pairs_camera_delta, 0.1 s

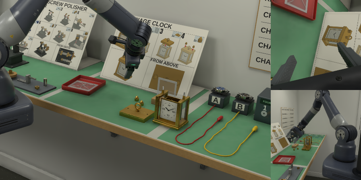R -33 -98 1752, -22 42 88, -4 -91 42, 90. Camera 697, 6 -93 -37

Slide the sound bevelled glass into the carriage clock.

position x=+22 y=+2 z=-10 rotation rx=-1.7 ry=+13.0 rz=+15.8
